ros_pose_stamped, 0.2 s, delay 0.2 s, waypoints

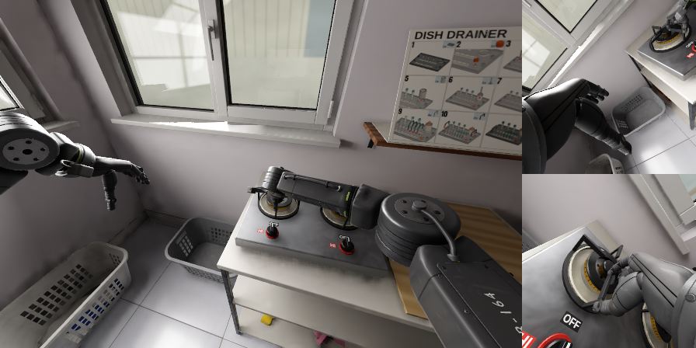R 627 76 904, 3 -6 -100, 100 1 3, 34, tips 12 10 104, 15 75 105, 5 37 53, -8 35 47, -18 35 43. L 387 417 1086, 0 0 -100, -100 0 0, 81, tips 13 10 103, 18 -89 104, 3 -90 105, -11 -90 102, -24 -88 86. Base. Camera 140 23 1367, 80 19 -56, 23 -97 0
right_pose: {position: {x: 0.6268, y: 0.0764, z: 0.9042}, orientation: {x: 0.703, y: 0.711, z: -0.012, w: 0.030}}
right_gripper: {position: 0.0336}
right_thumb: {thumb_x: 0.0123, thumb_y: 0.0099, thumb_z: 0.1044}
right_index: {index_x: 0.0153, index_y: 0.0748, index_z: 0.1050}
right_middle: {middle_x: 0.0053, middle_y: 0.0374, middle_z: 0.0532}
right_ring: {ring_x: -0.0082, ring_y: 0.0355, ring_z: 0.0474}
right_little: {little_x: -0.0183, little_y: 0.0348, little_z: 0.0427}
left_pose: {position: {x: 0.3870, y: 0.4170, z: 1.0859}, orientation: {x: 0.707, y: -0.707, z: 0.000, w: 0.002}}
left_gripper: {position: 0.0806}
left_thumb: {thumb_x: 0.0126, thumb_y: 0.0104, thumb_z: 0.1033}
left_index: {index_x: 0.0177, index_y: -0.0891, index_z: 0.1042}
left_middle: {middle_x: 0.0033, middle_y: -0.0896, middle_z: 0.1052}
left_ring: {ring_x: -0.0105, ring_y: -0.0901, ring_z: 0.1021}
left_little: {little_x: -0.0236, little_y: -0.0879, little_z: 0.0857}
base: {forward: 0.0000, left: 0.0000, turn_left: 0.000}

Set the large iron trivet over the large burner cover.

right_pose: {position: {x: 0.6257, y: 0.0768, z: 0.9037}, orientation: {x: 0.702, y: 0.711, z: -0.008, w: 0.033}}
right_gripper: {position: 0.0383}
right_thumb: {thumb_x: 0.0128, thumb_y: 0.0076, thumb_z: 0.1045}
right_index: {index_x: 0.0126, index_y: 0.0792, index_z: 0.1048}
right_middle: {middle_x: 0.0053, middle_y: 0.0369, middle_z: 0.0538}
right_ring: {ring_x: -0.0082, ring_y: 0.0356, ring_z: 0.0473}
right_little: {little_x: -0.0180, little_y: 0.0348, little_z: 0.0426}
left_pose: {position: {x: 0.3866, y: 0.4176, z: 1.0858}, orientation: {x: 0.707, y: -0.707, z: 0.000, w: 0.001}}
base: {forward: -0.0002, left: 0.0008, turn_left: 0.000}
